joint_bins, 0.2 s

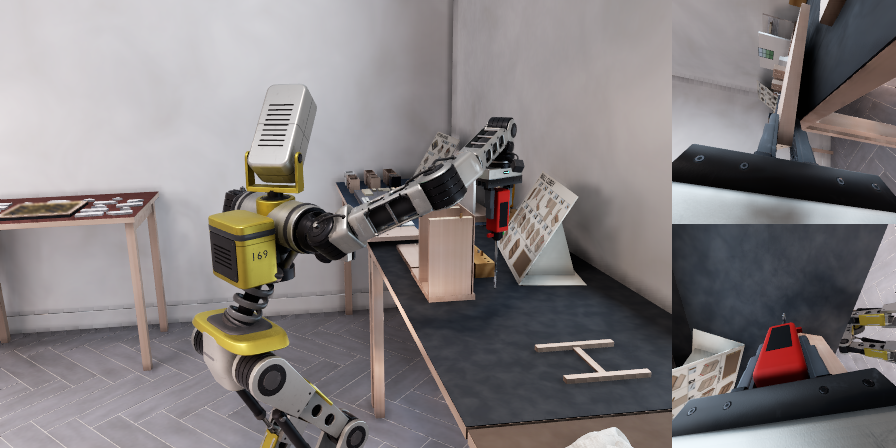R joints 139 55 -121 74 -67 107 116, 448 -402 1065, 0 1 -100, -98 18 0, 42. L joints 74 52 -112 106 -28 -77 30, 574 282 830, 97 23 -1, -2 0 -100, 16. Torso joints 292. Base. Camera -771 -1313 1432, 59 77 -25, 79 -62 -3

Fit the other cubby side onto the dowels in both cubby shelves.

128 128 128 128 128 128 128 74 134 151 122 140 105 161 137 1 128 128 128 128
